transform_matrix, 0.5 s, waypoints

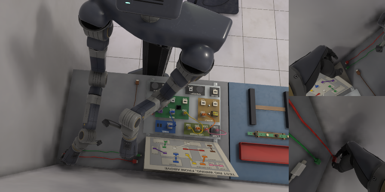R 670 -199 57, 24 -69 -68, 94 33 0, 8, tips 15 29 124, 16 61 125, 6 44 73, -10 40 65, -22 40 58. L 484 100 226, -1 6 -100, -97 -25 0, 23, tips 15 -20 125, 15 -73 125, 7 -43 74, -10 -40 66, -21 -39 59. Base. Camera 443 160 1206, -22 -9 -97, -42 91 1
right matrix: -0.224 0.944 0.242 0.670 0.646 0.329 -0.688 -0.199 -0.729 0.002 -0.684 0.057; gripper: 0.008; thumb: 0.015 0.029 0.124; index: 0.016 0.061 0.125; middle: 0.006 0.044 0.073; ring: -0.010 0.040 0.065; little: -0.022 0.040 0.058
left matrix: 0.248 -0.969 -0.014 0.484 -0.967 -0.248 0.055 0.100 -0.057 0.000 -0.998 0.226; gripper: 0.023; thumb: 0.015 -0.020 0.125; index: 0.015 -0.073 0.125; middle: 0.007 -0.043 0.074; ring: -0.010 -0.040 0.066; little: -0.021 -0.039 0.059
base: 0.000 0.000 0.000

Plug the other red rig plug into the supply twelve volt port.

right matrix: -0.255 0.954 0.158 0.661 0.825 0.300 -0.480 -0.186 -0.505 0.008 -0.863 0.095; gripper: 0.000; thumb: 0.016 0.043 0.120; index: 0.017 0.048 0.121; middle: 0.006 0.044 0.067; ring: -0.010 0.040 0.059; little: -0.021 0.040 0.054
left matrix: 0.279 -0.956 -0.095 0.509 -0.911 -0.295 0.290 0.119 -0.305 0.005 -0.952 0.168; gripper: 0.022; thumb: 0.015 -0.021 0.124; index: 0.015 -0.074 0.126; middle: 0.006 -0.043 0.074; little: -0.020 -0.039 0.059
